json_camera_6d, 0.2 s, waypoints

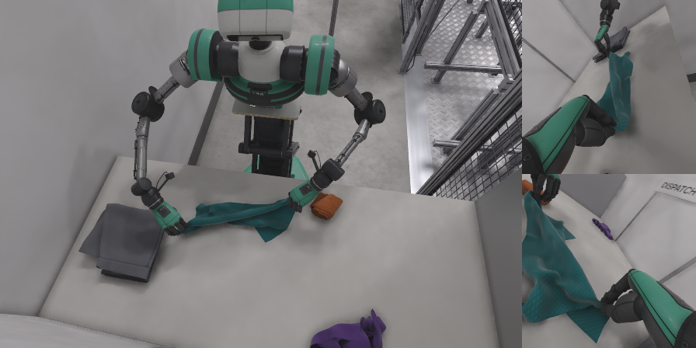R -297 205 1121, 26 63 74, 65 45 -61, 0, tips 15 37 126, 22 50 126, 7 53 127, -12 47 122, -27 49 109. L 134 113 1143, -7 54 84, 90 -33 28, 0, tips 15 -47 123, 22 -53 127, 4 -45 123, -13 -47 122, -28 -49 109. Base. Camera 1950, -8 -49 -87
{"right": {"position": [-0.297, 0.205, 1.121], "rotation": [0.713, -0.637, 0.293, 0.652, 0.449, -0.611], "gripper": 0.000, "thumb": [0.015, 0.037, 0.126], "index": [0.022, 0.050, 0.126], "middle": [0.007, 0.053, 0.127], "ring": [-0.012, 0.047, 0.122], "little": [-0.027, 0.049, 0.109]}, "left": {"position": [0.134, 0.113, 1.143], "rotation": [-0.432, -0.774, 0.464, 0.900, -0.331, 0.285], "gripper": 0.000, "thumb": [0.015, -0.047, 0.123], "index": [0.022, -0.053, 0.127], "middle": [0.004, -0.045, 0.123], "ring": [-0.013, -0.047, 0.122], "little": [-0.028, -0.049, 0.109]}, "base": [0.000, 0.000, 0.000]}

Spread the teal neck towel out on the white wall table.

{"right": {"position": [-0.289, 0.223, 1.129], "rotation": [0.773, -0.580, 0.257, 0.580, 0.485, -0.654], "gripper": 0.000, "thumb": [0.021, 0.081, 0.102], "index": [0.018, 0.027, 0.114], "middle": [0.005, 0.039, 0.120], "ring": [-0.012, 0.047, 0.122], "little": [-0.027, 0.049, 0.109]}, "left": {"position": [0.133, 0.108, 1.166], "rotation": [-0.475, -0.751, 0.459, 0.879, -0.381, 0.287], "gripper": 0.000, "thumb": [0.021, -0.082, 0.102], "index": [0.019, -0.027, 0.114], "middle": [0.005, -0.040, 0.120], "ring": [-0.013, -0.048, 0.122], "little": [-0.028, -0.050, 0.109]}, "base": [0.000, 0.001, 0.000]}
